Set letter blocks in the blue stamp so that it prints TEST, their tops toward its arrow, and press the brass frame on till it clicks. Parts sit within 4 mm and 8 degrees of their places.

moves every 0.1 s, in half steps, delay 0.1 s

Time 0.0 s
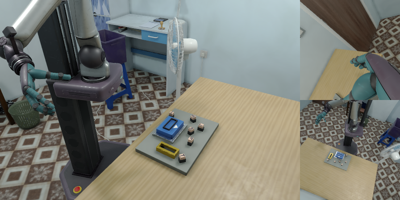C533 R433586394594532492481532407096t515488623i521606624m504606625r487607622l472604602e430515486

hold
Rm500498500
Ri498500500m500481499r500489501l500498501
Ri496500500m500456485r500458494l502476507
Ri495500500m502446462r502437467l506446496
Rm502461457r503451448l507440468
Ri498500500m502484470l505463455
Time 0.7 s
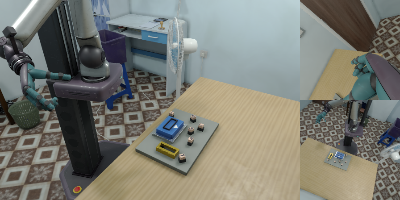C533 R433586394594532492481532407080t515488623i517606624m504560608r488560612l474575609e430515486

Rl501490466
Rm500499494
Rm500500496r500500498l500502495
R502500501m500500497r500501496l501501497
R505504498499500502500r500501496
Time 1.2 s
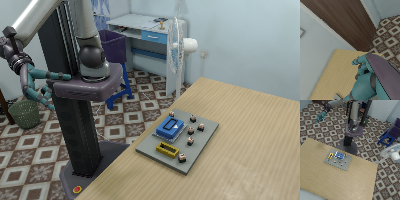C533 R433586394594532492481532407072t515488623i515605624m506544576r490539570l478539562e430515486

R512510493499498506500r500500498l500500499
R521520488497498510500r500500499
R531528482497496516500
R542538478494496522500
R552546476493494528500
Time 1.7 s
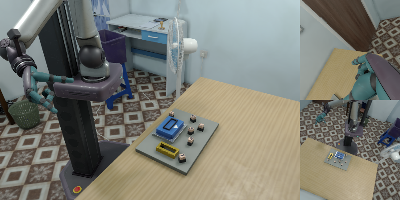C533 R436589392592537492480530407072t515488623i515606624m506544574r490540566l479539560e431515485

R561554474491492531500
R570560474489490537500
R578566476489486541500
R585572481486484547500e507502486
R589576486484482550500e507504486
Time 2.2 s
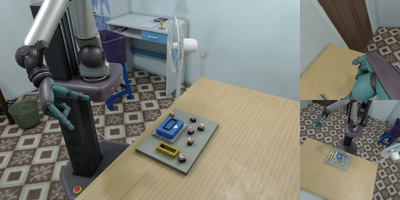C533 R449602386581558496482519404072t515488623i515606624m506544574r490540566l479539560e433515482

R594578494483480554500e510504485
R597576503483478558500e516504486
R599574512481476562500
R599570521477474565500
R595566533476470568500
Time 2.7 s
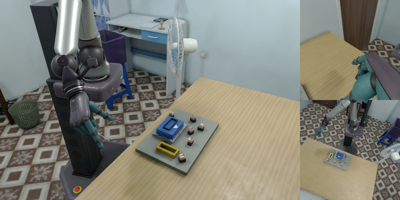C533 R468619385552585498493502400072t515488623i515606624m506544574r490540566l479539560e436516478

R591558542475468570500e525506485
R586548551472466571500e526506484
R588540561473466569500e529508481
R596532571472464566500e536510477
R614526586473462560500e543516470
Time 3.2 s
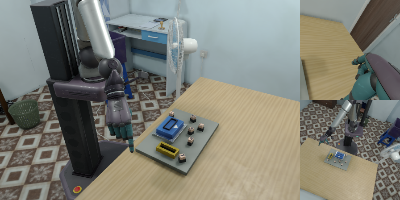C533 R485631394506599489519488403072t515488623i515606624m506544574r490540566l479539560e442518475

R632524609476460555500e551522460
R645520631480458546500e559526456
R645514650481458540500e566532452
R631506666483460534500e570536456
R609498673485464531500e570538461
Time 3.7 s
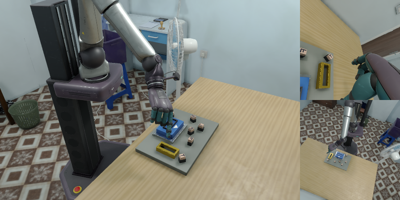C533 R510635414478594473548486414072t515488623i515606624m506544574r490540566l479539560e451522468

R589488674487466527500e569538469
R566480670490468526500e568538475
R546474660491472522500e563538480
R529470650492474521500e561536485
R515470634493478519500e556536490
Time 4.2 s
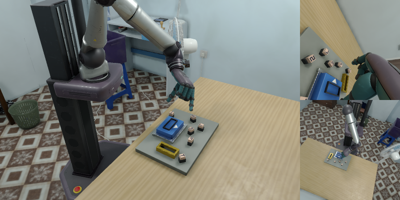C533 R530632451468584457572492431072t515488623i515606624m506544574r490540566l479539560e467531460

R507468619494480517500e552534494
R499468602495484515500e546530496
R494470586496486513500e538526499
R489474568497488512500e531522500
R491478551496490509500e524518501
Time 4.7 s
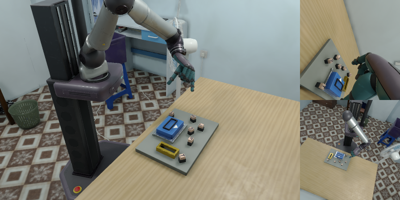C533 R531626472465579450580497440072t515488623i515606624m506544574r490540566l479539560e475536459

R492484534e518514500
R495490520
hold
hold
hold
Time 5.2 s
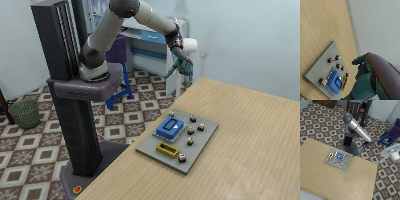C533 R531623479464577446583499444072t515488623i515606624m506544574r490540566l479539560e478538459

hold
hold
hold
R496498498
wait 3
R491502487t500504501i500496501
R486510473t500512502i500489502
R478540454502498501500t500512501i500487501
R473574440t500512500i500487500
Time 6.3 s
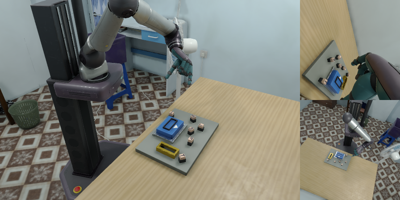C533 R529624477464577447583500444060t515496625i515597626m506544574r490540566l479539560e476538458

R470610434t500510500i500489500e517544455
R470626439t500511500i500488500e534560457
R476610453t500512500i500488500e537560465
R484580470t500510500i500495500
R491544487t500498500
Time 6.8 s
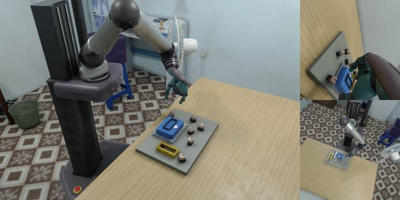C533 R524645465464577447583501444032t515514625i515577625m506544574r490540566l479539560e481547450

Rt501509499i501488498m500500499r500500499l500500499
Rt500502500i500498500m501500500r499500500l501500500
Rt499503500m500500501r499500500
Rt499499500i499504501m500500501r500500501
hold
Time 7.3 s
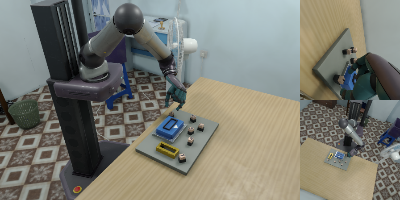C533 R523649464464577447583500445026t515518625i516574625m507544574r490540566l479539560e482549449

R497508492t500512500i500488500
R492526480i500487500
R491536473t500512500i500486500r500500499
R491534478t500507500i500493500
R495522487i501495500
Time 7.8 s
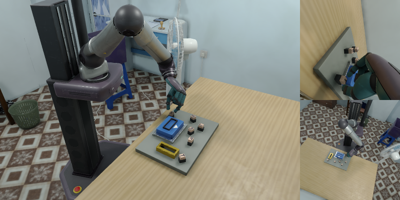C533 R522652462464577447583500445009t515530625i515562626m506544575r490540566l479539560e482551448

Rt500501499i500496499
R498502499498500499500t501506498i501491497m500500498r500500499l500500499
Rt502512496i502487495m500500497r500500497l500500497
Rt502515495i502485494m500500497
R498496499i502486495m500500497r500500497l501500497
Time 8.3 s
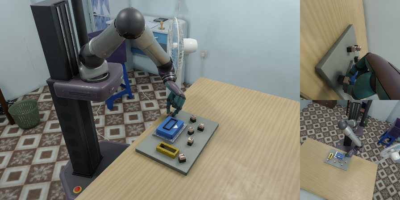C533 R522655461464577446583500445004t515532624i516558625m506544573r490540565l479539558e483552447

R498490499m500500497r500500497
R498480499m500500497r500500497l501501498
R496466498500496500500m500500497r500500497l500500498e472476498
R496448494500486500500e451458496
R491436482500470500500m500500497r500501497l500500498e415440492
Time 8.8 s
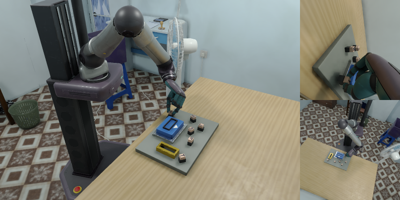C533 R522652460465576446583500445004t515533624i516558626m506544568r490540560l479540555e481550447

R486430469500450500500e374422490
R483442458500432500500m500500497l500501498e344422487
R479460452500420500500e328434483
R478480449500414500500t502514496m500501497r499501499l500501499e324456483
R476494448500412500500e320478481
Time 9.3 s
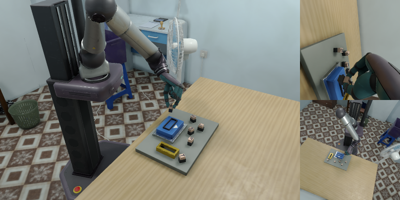C533 R521640454485577437597500477004t515533624i516558626m507544565r490541557l479540552e457536446

R476498448500410500500e317500478
R474500448500410500500r500502499l500501499e319522474
R475500446500410500500e325544471
R477500442500412500500
R477504442501414498500
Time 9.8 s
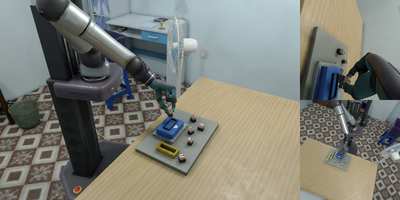C533 R518640444524577440592501539004t515532624i516558626m507545563r490543556l478542551e421536442

R479510443501420498500
R482518451502434501500
R488520465502454501500
R493518483502472501500
R496510494
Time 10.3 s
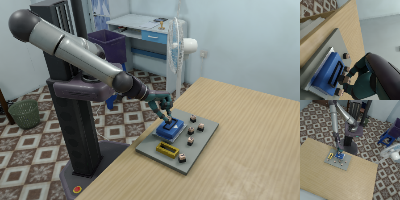C533 R515642434551577461560500580004t515532624i516558626m507545563r490543556l478542551e402550435

R498504499
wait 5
R501498503
hold
hold
R499500502502496501500
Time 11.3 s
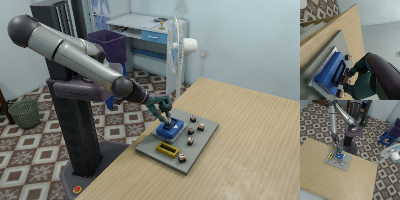C533 R515643433553577464556500583004t515532624i516558626m507545563r490543556l478542551e401553434

R498502499506490501500
R496504498509488500500e501514489
R497508496
R496510498
R498512499502500501500
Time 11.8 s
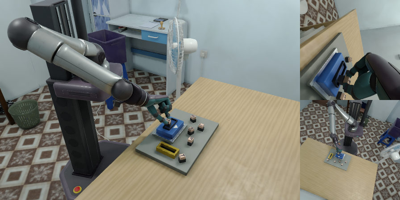C533 R514644433555578471551496586004t515532624i516558626m507545563r490543556l478542551e401555432

R498510499
R500508500
R498506499
R498506499
hold
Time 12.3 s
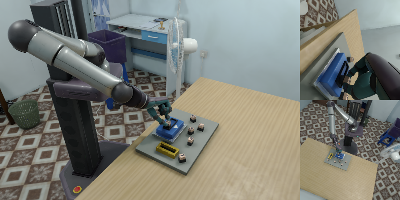C533 R514646433555578471551496586004t515532624i516558626m507545563r490543556l478542551e401556431

hold
hold
Rt501507498i501493498
R500498500t501500500i500499500
Rt500498500i500502500
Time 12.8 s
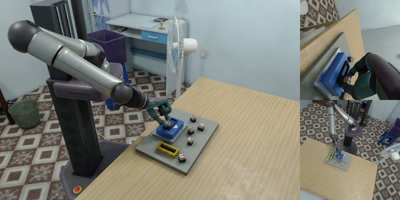C533 R514646433555578471551496586005t515532624i516559626m507545563r490543556l478542551e401556431

R500496500t500496500i500504500
R499484502t500490500i500512499m500500502r500499502l500499501
R504470502500502500500t500485500i499517499m500497504r500497503l501497503
R523462507498510499500t500490500i499513500m500499505r500499505l500499504
R552466512496522500500i500506500m500500506r500499503l501499503
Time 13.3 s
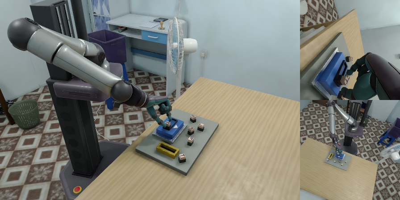C533 R515643432554578470553496585027t515518624i515576625m507543566r490541559l478540553e402553433

R591494520494540499500m500500506r500500502l501500506
R615526525493552501500m500500506r500500502
R607546523494550499500r500500502
R578548518494536499500r500500502l500500501
R540534509496522500500r500500502
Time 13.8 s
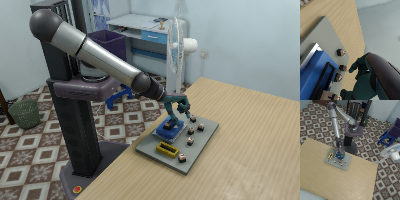C533 R534646435542577452575500566028t515517624i515577625m507544574r490541563l479539559e425549430

R515518505r500500502
R504506502498504499500r500500502
R499500502
Rr500499501
hold
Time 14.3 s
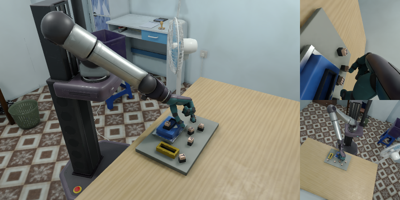C533 R536649435540577450578500563028t515517624i515577625m507544574r490541565l479539559e430550429

hold
R510518494t500506500i500495500
R519534485t500512500i500489500
R520540485t500511500i500489500
R513530491t500510500i500489500
Rt500499500i500498500
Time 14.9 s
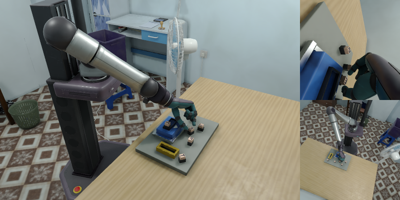C533 R538653433540577450578500563014t515527624i515567625m507544574r490540566l479539559e432554426

R500506500t501505499i501494499m500500499r500500499
Rt500503500i500495500m499500500r500501500
Ri500496500
R500496500t500501499i500498499
R500492500t501507498i501493497m500500498r500500498l500500499
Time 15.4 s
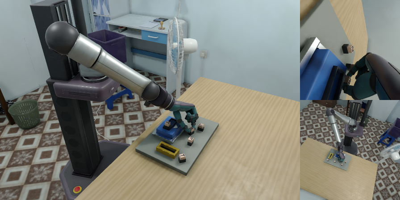C533 R539655433540577450578500563007t515531625i515561626m506544574r490541566l479539559e433556424

R497486501500506500500t502513496i502488496m500500497r500500497l501500497
R491474505500514500500i502489496r500500497
R483456507500532500500t501514496i502488496m500500497r500500497l501501497e506444538
R475440510500552500500m500500497r500500497e518416564
R465432512500570500500m500500497r500500497l500500498e533400587
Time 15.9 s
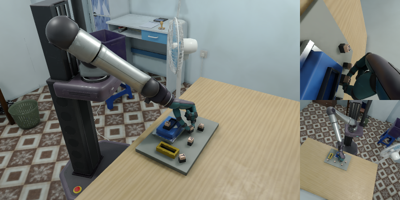C533 R537650433535577446584500554005t515532624i516559625m506544570r490541562l479540556e434548430

R460434514500580500500m500500497r500500497l500500498e548396603
R456452512498586499500e561418594
R457470510498588499500m500500497r500501497l500501498e571448574
R455488509500590500500e577476551
R456496508499590502500t502513496m500500497l500501498e580496532
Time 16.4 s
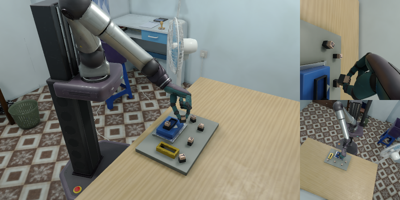C533 R530640435505577436600499506005t515532624i516560625m506544567r490541558l479541553e443534445

R456506508499586502500m500500497r499501499e582512515
R461514508499576502500e579524503
R471520506499558502500
R480520504499538502500
hold
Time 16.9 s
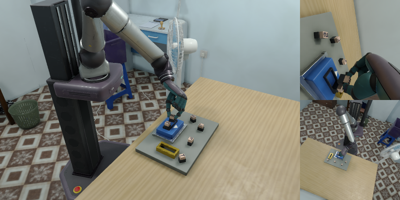C533 R520642437469577444587500452005t515532624i516560625m506544563r490542556l478542551e458535448

hold
hold
hold
R498500499
R497502496501500498500
R495504493502500496500
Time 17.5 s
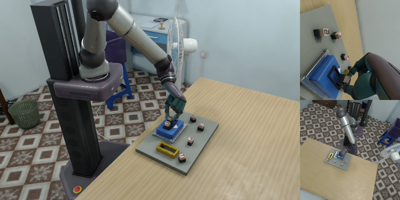C533 R519643437464576446583500444005t515532624i516560625m506544563r490542556l478542551e461537447

R495506493
R494508495
R496510498
R496510498
R498510499
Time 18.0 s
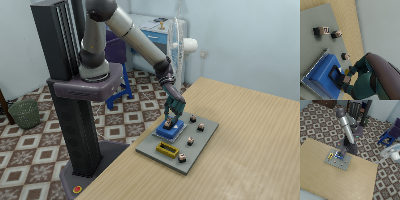C533 R518645436465577447583499444005t515532624i516560625m506544563r490542556l478542551e461537446

R496508498499500497500
R496506498
R496504498
hold
hold
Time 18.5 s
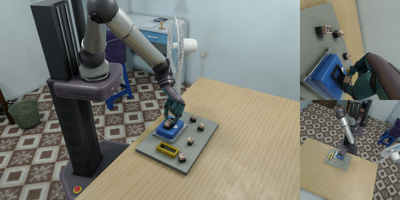C533 R518647436466577447583498444005t515532624i516560625m506544563r490542556l478542551e462539445

R498500499t501510497i501491497r500501500
R498498499t500503499i500497499
Rt500499500i500501500r500499500
Rt500497500i500503500r500499500
R498492499t500495500i500505500
R502486501t501486500i500515500m500501504r500500503l500500503
R517480511500506500500t500489500i499513500m500499504r500499504l500499503
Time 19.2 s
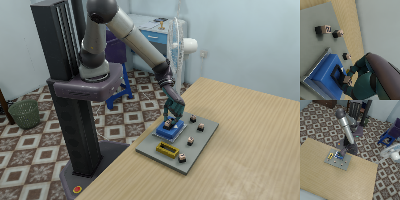C533 R518646435466577447583498444013t515527624i516565625m506544563r490541557l478541551e461538446

R539480526500516500500m500499509r500499507l501498506
R579484552499534502500m500499507l500499503e591542515
R614494576501548503500m500500506r500500504l500500503e636572526
R636512591501558503500r500500502l500500502e665600540
R632528591501558503500r500500502
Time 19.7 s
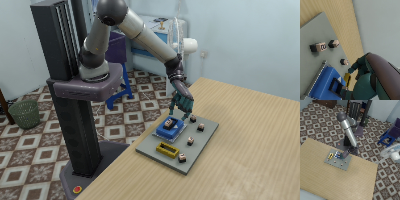C533 R529643441458577453574498432027t515517624i515576625m506543573r490540564l478540557e472543448

R599534570501544503500
R564528547499528502500l501500501
R530516521
R512508508498506499500l500499501
hold
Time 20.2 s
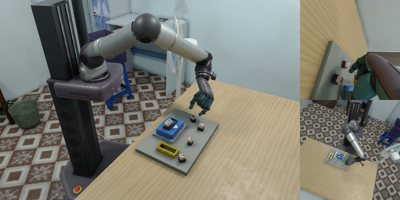C533 R548649455445577467551500414028t515517624i515576625m506543574r490540566l479540559e496559456

hold
hold
R498498499
hold
hold
R496498498
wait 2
R498498499
